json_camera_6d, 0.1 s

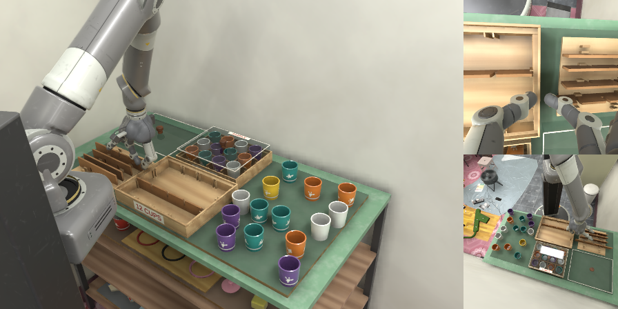R -298 23 1398, -5 81 59, -76 -41 50, 11, tips 0 -18 176, 30 124 157, 0 16 178, -30 124 157. Base. Camera 835, -5 -85 -52
{"arm": {"position": [-0.298, 0.023, 1.398], "rotation": [-0.646, 0.422, -0.636, -0.761, -0.414, 0.499], "gripper": 0.011, "thumb": [0.000, -0.018, 0.176], "index": [0.030, 0.124, 0.157], "middle": [0.000, 0.016, 0.178], "ring": [-0.030, 0.124, 0.157]}, "base": [0.000, 0.000, 0.000]}

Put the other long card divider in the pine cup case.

{"arm": {"position": [-0.326, 0.007, 1.427], "rotation": [-0.323, 0.507, -0.799, -0.942, -0.249, 0.223], "gripper": 0.011, "thumb": [0.000, -0.018, 0.175], "index": [0.030, 0.124, 0.158], "middle": [0.000, 0.016, 0.178], "ring": [-0.030, 0.124, 0.158]}, "base": [0.000, 0.000, 0.000]}
